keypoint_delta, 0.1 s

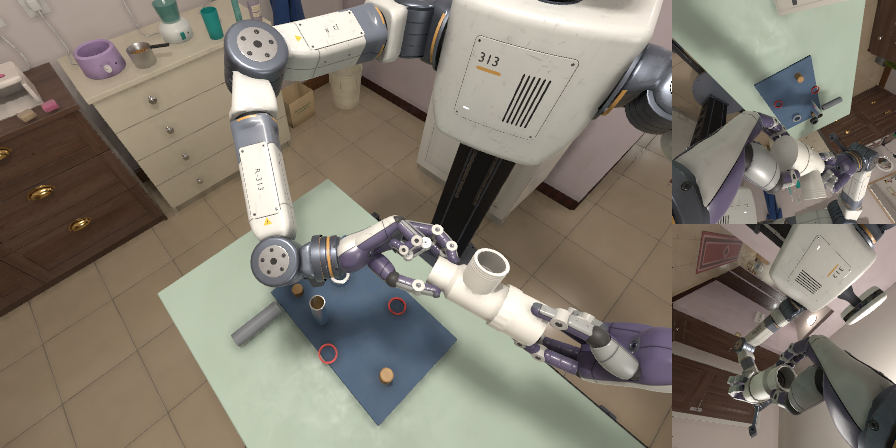R 125 408 191, 83 2 -56, 56 -20 81, 33, tips 14 22 124, 25 69 126, 6 70 126, -10 42 56, -22 42 51. L 224 408 124, -82 0 57, 0 -100 0, 47, tips 15 -15 124, 24 -78 125, 6 -77 125, -10 -43 56, -22 -42 51. Base. Camera 1529, -3 83 56, 100 4 0

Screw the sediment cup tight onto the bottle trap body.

R500501500512510518487484481t504528492i497485496m500485495r500500500l500500500 L500500500501515501501486500t503460487i498521496m500520494r500500500l501501501 B500500500
